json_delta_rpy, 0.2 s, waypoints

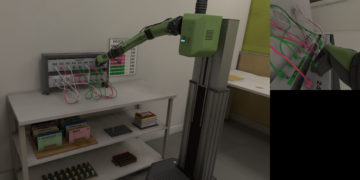R 417 -690 964, 8 -77 -64, 100 9 0, 4, tips 15 33 124, 16 58 126, 7 45 63, -10 43 55. Base. Camera 1039 1069 1352, -46 -83 -30, -88 47 7

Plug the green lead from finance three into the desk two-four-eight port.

{"arm": {"position": {"x": -0.4, "y": -5.3, "z": -0.3}, "rotation": {"roll": -0.1, "pitch": 0.0, "yaw": 0.0}, "grip": 0.00, "thumb": {"thumb_x": 2.8, "thumb_y": 20.4, "thumb_z": -7.1}, "index": {"index_x": 2.9, "index_y": -20.2, "index_z": -8.2}, "middle": {"middle_x": 0.0, "middle_y": -0.2, "middle_z": 0.5}, "ring": {"ring_x": 0.0, "ring_y": 0.0, "ring_z": -0.1}}}
